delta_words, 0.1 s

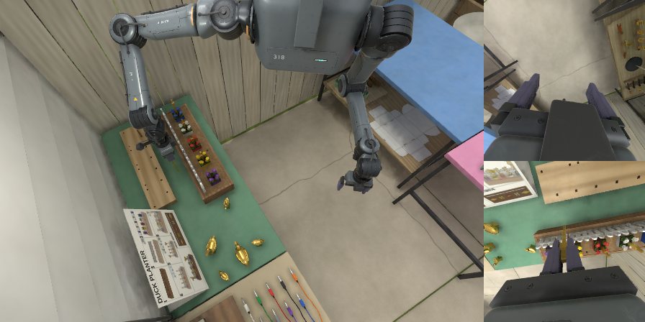R -378 1031 569, -3 100 -2, -49 0 87, 13. L 414 1139 443, 0 100 0, -98 0 18, 94. Base. Camera 2117, -5 89 46, 100 6 0

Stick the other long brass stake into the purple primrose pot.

R right 45 up 21 away 3 tipnear 1 tipleft 1 close 13 L right 0 B500500500
